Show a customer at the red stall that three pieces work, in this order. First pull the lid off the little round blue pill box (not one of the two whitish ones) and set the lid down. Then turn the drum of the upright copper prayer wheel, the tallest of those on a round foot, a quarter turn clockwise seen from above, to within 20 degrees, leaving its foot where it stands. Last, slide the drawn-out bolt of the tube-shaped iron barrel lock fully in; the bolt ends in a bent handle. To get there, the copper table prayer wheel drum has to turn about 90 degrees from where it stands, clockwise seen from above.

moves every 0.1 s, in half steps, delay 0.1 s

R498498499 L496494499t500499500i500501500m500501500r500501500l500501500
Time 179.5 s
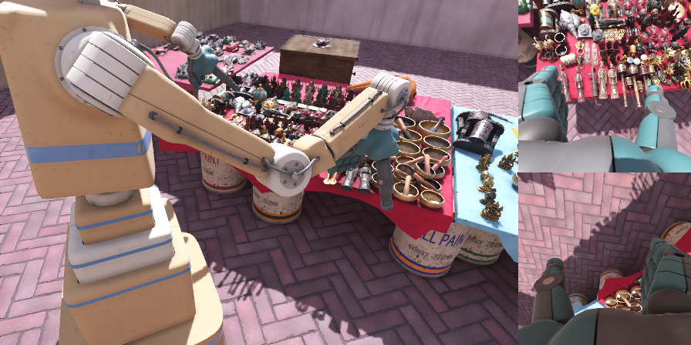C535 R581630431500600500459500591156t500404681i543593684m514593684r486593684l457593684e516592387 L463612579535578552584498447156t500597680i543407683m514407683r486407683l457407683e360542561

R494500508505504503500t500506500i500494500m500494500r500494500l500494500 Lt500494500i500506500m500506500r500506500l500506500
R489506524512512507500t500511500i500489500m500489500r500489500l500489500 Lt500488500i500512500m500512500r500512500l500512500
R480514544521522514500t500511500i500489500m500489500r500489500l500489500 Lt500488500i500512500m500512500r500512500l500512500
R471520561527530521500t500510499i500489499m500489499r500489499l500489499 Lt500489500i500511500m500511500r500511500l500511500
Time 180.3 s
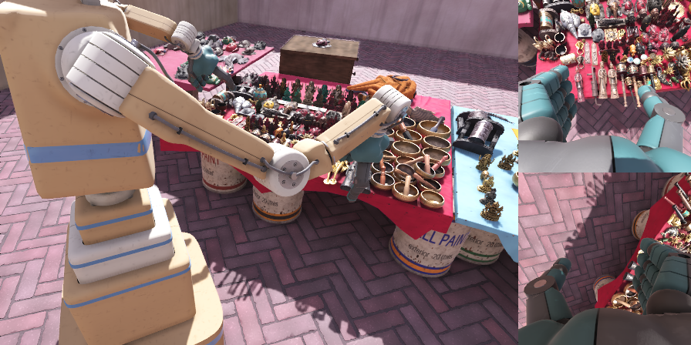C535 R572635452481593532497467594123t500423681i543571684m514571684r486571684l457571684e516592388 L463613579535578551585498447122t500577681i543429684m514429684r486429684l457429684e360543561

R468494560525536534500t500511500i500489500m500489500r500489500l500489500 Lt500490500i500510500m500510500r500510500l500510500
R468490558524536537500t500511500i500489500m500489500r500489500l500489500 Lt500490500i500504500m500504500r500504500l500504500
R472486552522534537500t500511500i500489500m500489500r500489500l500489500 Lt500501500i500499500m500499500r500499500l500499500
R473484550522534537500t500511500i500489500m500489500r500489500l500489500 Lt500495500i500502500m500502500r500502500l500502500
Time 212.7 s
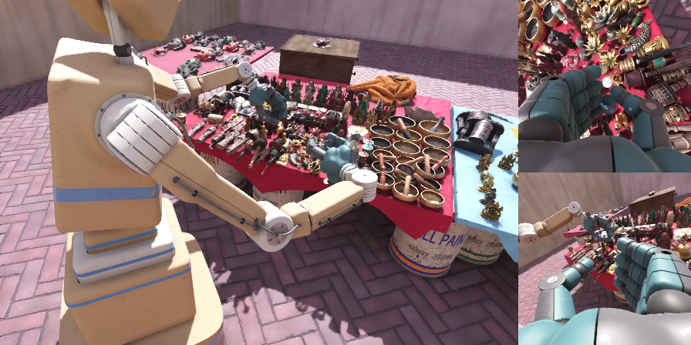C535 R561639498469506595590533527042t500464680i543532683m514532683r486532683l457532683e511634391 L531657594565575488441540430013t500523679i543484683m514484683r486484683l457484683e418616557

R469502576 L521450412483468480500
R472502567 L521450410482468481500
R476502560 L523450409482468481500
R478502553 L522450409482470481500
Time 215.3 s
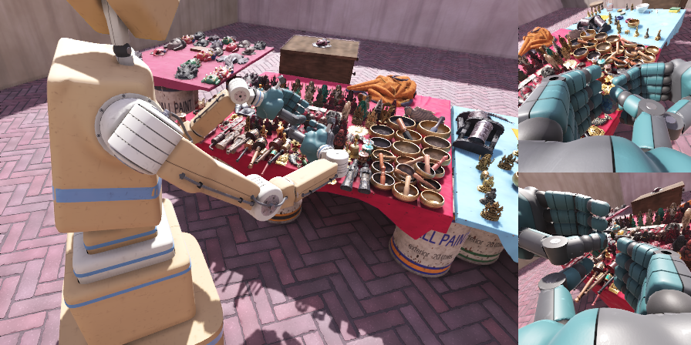C535 R549641528471509595591535524040t500466680i543532683m514532683r486532683l457532683e504631411 L547627537588541524519515403013t500524679i543484683m514484683r486484683l457484683e424651513

R481496520491506499500t500508497i500496499m500496499r500496499l500496499
R485498519496504499500t500499501i500499501m500499501r500499501l500499501
R490500516t500504499i500499500m500499500r500499500l500499500 L499496498
Rt500508499i500497500m500497500r500497500l500497500
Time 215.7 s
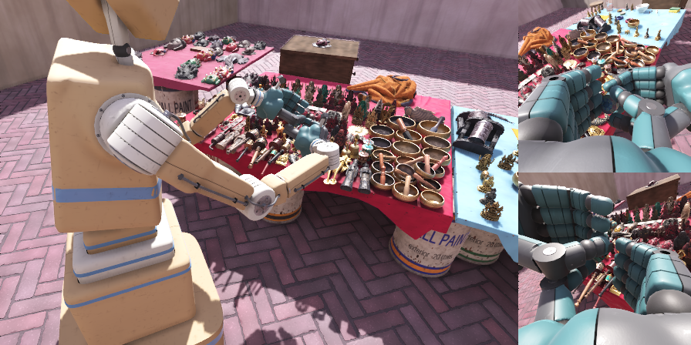C535 R546642532474513596592535520034t500469679i543529683m514529683r486529683l457529683e501632413 L547627537588541524519515403013t500524679i543484683m514484683r486484683l457484683e424651513

R498494499t500498501i500500501m500500501r500500501l500500501
R497494497t500497501i500500501m500500501r500500501l500500501
Rt500494501i500501500m500501500r500501500l500501500
Rt500496501
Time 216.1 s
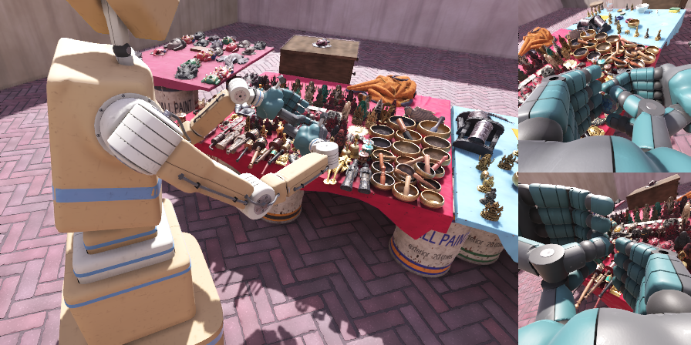C535 R546641533474513596592535520034t500469680i543529684m514529684r486529684l457529684e501632414 L547627537588541524519515403013t500524679i543484683m514484683r486484683l457484683e424651513

Rt500504501i500494500m500494500r500494500l500494500
Rt500504500i500495500m500495500r500495500l500495500
Rt500505500i500495500m500495500r500495500l500495500
Rt500505500i500494500m500494500r500494500l500494500
Rt500505500
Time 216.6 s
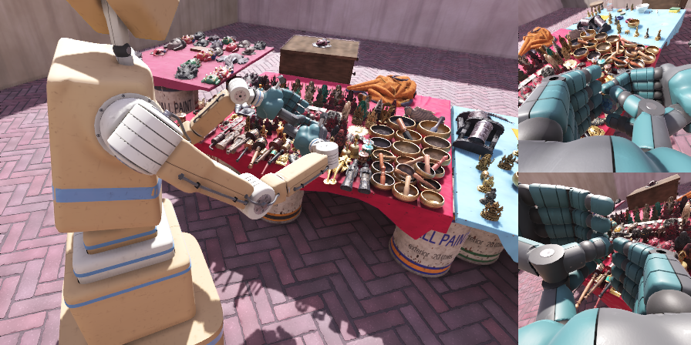C535 R546641533474513596592535520027t500471680i543524684m514524684r486524684l457524684e501632414 L547627537588541524519515403014t500524679i543484683m514484683r486484683l457484683e424651513

Rt500499500i500495500m500495500r500495500l500495500
Rt500499500i500495500m500495500r500495500l500495500
Ri500495500m500495500r500495500l500495500
Ri500495500m500495500r500495500l500495500
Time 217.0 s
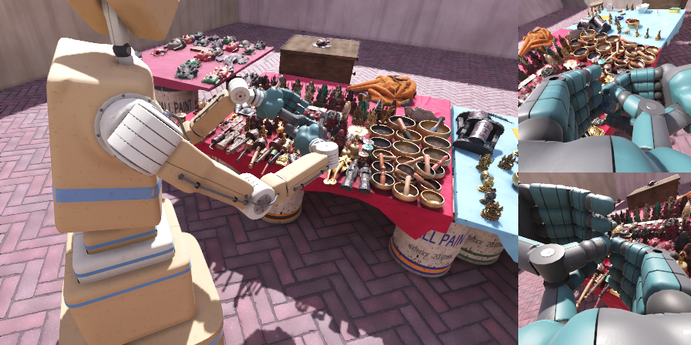C535 R546641533474513596592535520020t500472681i543518684m514518684r486518684l457518684e501632414 L547627537588541524519515403013t500524679i543484683m514484683r486484683l457484683e424651513

Ri500501500m500495500r500495500l500495500
Ri500502500m500494500r500494500l500494500
Rm500494500r500494500l500494500
hold
Rm500499499r500494499l500494499
Rt500503499i500498499m500498499r500498499l500498499
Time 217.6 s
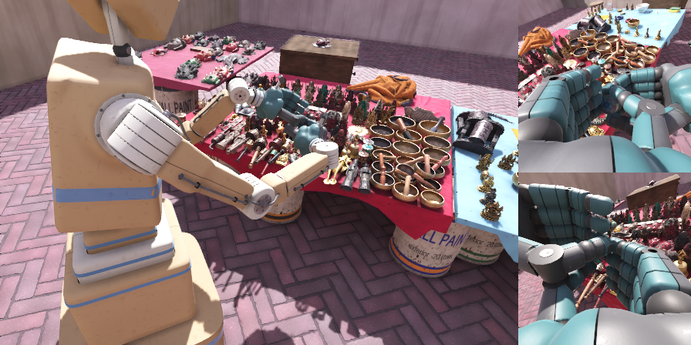C535 R546641533474513596592535520017t500471681i543513684m514513684r486513684l457513684e501632414 L547627537588541524519515403013t500523679i543484683m514484683r486484683l457484683e424651513

Rt500508497i500496498m500496498r500496498l500496498
Rt500513496i500495498m500494498r500494498l500494498
Rt500514496i500494498r500494498l500494498
Rt500512496
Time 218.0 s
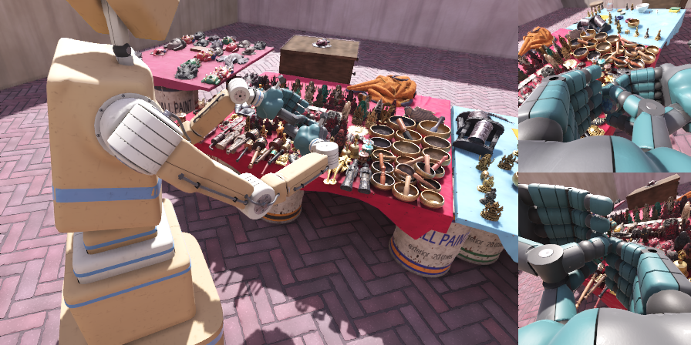C535 R546641533474513596592535520013t500474680i543512684m514512684r486512684l457512684e501632414 L547627537588541524519515403013t500523679i543484683m514484683r486484683l457484683e424651513

hold
Rm500494498
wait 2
Lt500495499i500502499m500502499r500502499l500502499
Lt500500499i500496500m500496500r500496500l500496500
Lt500506501i500490500m500490500r500492500l500492500
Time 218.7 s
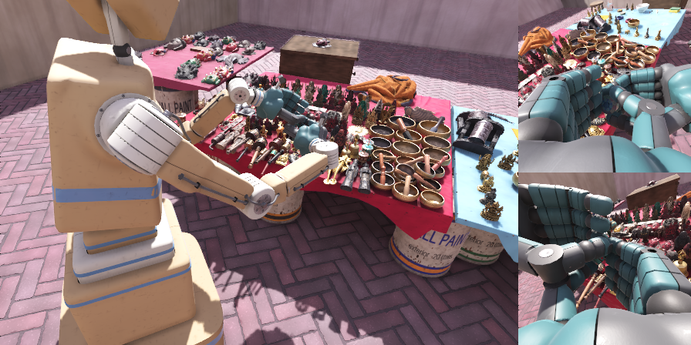C535 R546641533475513596592535520012t500474679i543512684m514512684r486512684l457512684e501632414 L547627537588541524519515403014t500524679i543483683m514483683r486483683l457483683e424651513

Lt500508501i500488500m500488500r500492500l500492500
Lt500508501i500491500m500491500r500491500l500489500
Ll500494500
Lt500503501l500497500
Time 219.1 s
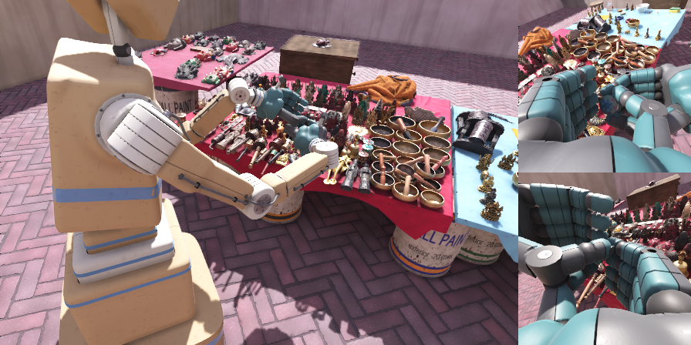C535 R546641533474513596592535520012t500474679i543512684m514512684r486512684l457512684e501632414 L547627537588541524519515403032t500530680i543473683m514473683r486473683l457473683e424651513

hold
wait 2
L492486502t500505500i500494500m500494500r500494500l500494500
L487478504498500501500t500507500i500492500m500492500r500492500l500492500
L485476505492502507500t500507500
